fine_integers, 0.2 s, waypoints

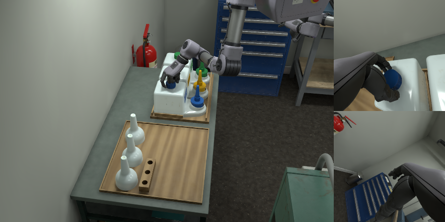R 309 -300 329, 56 -32 -77, 83 26 49, 96, tips 15 -12 123, 26 105 124, 5 106 125, -16 106 122, -40 102 103. L 257 455 196, 1 0 -100, 9 -100 0, 62, tips 15 -8 124, 24 -85 125, 5 -85 125, -11 -40 66, -27 -38 59. Base. Camera -1146 997 1234, 73 -27 -63, -36 -93 -1
30901,-30023,32930,15784,18758,1570,9600,1502,-1207,12306,2592,10544,12443,500,10635,12532,-1610,10621,12173,-3973,10203,10318,25660,45547,19565,31363,1336,124,6161,1501,-831,12412,2396,-8498,12533,500,-8486,12535,-1133,-4025,6572,-2711,-3794,5941,0,0,0

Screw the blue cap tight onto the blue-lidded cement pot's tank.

30906,-30003,32928,15886,18694,1549,9600,1499,-1201,12307,2592,10539,12445,500,10631,12533,-1610,10615,12175,-3972,10200,10320,25587,45548,19637,31424,1085,5,5702,1501,-1231,12412,2396,-8198,12533,500,-8186,12535,-1150,-4023,6583,-2739,-3787,5950,-11,-15,1
